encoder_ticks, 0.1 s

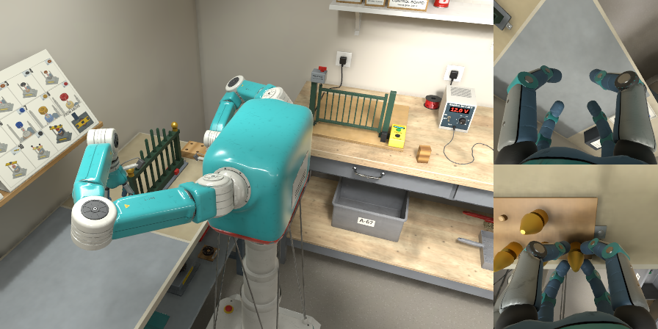R joints 60 56 -90 134 -122 76 50, 270 -206 31, 1 0 -100, -71 -70 -1, 22, tips 0 -18 123, 17 0 123, 0 17 123, -20 0 123. L joints 83 77 -61 122 -73 96 -111, 367 279 299, -1 0 -100, -100 -7 1, 50, tips 0 32 123, 32 0 123, 0 -32 123, -32 0 123. Torso joints 517. Base. Camera -338 1038 1132, 29 -75 -59, -94 -35 -1
2735,2686,1028,3576,663,2911,2620,22,0,-18,123,17,0,123,0,17,123,-20,0,123,2993,2925,1349,3440,1218,3135,784,50,0,32,123,32,0,123,0,-32,123,-32,0,123,517,0,0,2048

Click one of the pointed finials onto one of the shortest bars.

2735,2686,1028,3577,663,2911,2621,14,0,-13,123,12,0,123,0,12,123,-14,0,123,2993,2926,1349,3441,1218,3135,784,51,0,32,123,32,0,123,0,-32,123,-32,0,123,517,0,0,2048
